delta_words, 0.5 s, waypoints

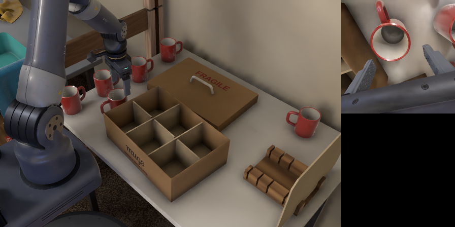R -178 798 1016, 1 100 0, -56 0 83, 85. Base. Camera 914, 0 68 74, 100 0 0

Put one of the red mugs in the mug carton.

R left 12 down 2 near 18 B500500500
